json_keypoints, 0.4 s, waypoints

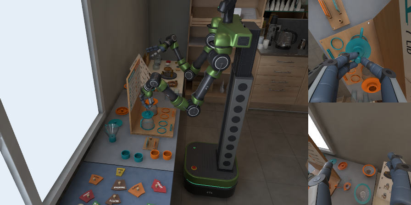R 597 -219 397, 85 40 -34, 42 -91 0, 126, tips 0 -75 146, 12 74 147, -12 74 147. L 531 288 190, 0 0 -100, 91 -42 0, 5, tips 0 10 144, 12 -13 146, -12 -11 145. Base. Camera 248 1663 1075, 14 -84 -52, -99 -16 -1
{"right": {"points": [494.2, -266.9, 438.1, 565.9, -153.2, 397.2, 627.3, -285.7, 397.2], "thumb": [0.0, -74.9, 145.6], "index": [11.5, 73.7, 146.7], "middle": [-11.5, 73.7, 146.7]}, "left": {"points": [531.7, 288.1, 309.6, 542.5, 283.3, 189.5, 520.1, 293.6, 189.6], "thumb": [0.0, 10.1, 144.0], "index": [11.5, -12.5, 146.2], "middle": [-11.5, -10.7, 145.5]}, "base": [0.0, 0.0, 0.000]}

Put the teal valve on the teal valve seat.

{"right": {"points": [494.4, -267.3, 438.0, 566.0, -153.5, 397.1, 627.4, -286.0, 397.0], "thumb": [0.0, -74.8, 145.6], "index": [11.5, 73.6, 146.8]}, "left": {"points": [531.8, 288.9, 305.7, 540.5, 284.8, 185.7, 522.3, 293.1, 185.8], "thumb": [0.0, 2.6, 140.4], "index": [11.5, -2.5, 142.2], "middle": [-11.5, -5.5, 143.6]}, "base": [0.5, 0.1, 0.000]}
